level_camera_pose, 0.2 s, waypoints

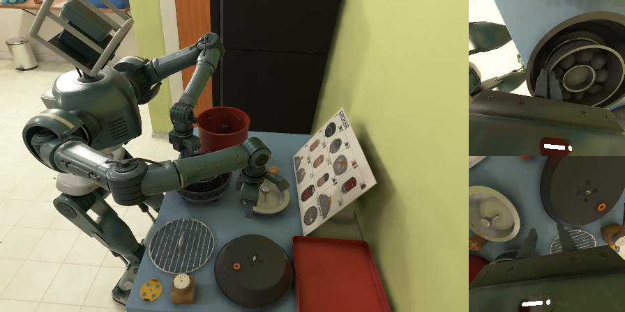R 63 654 575, 0 100 0, -24 0 -97, 40. L -164 706 849, -1 100 2, 83 2 -56, 3. Base. Camera 803, 2 62 78, 100 -2 0
R516664394500600500476500403040 L459677462499600502583502444003 B500500500

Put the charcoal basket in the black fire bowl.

L459677462500600501583501444000
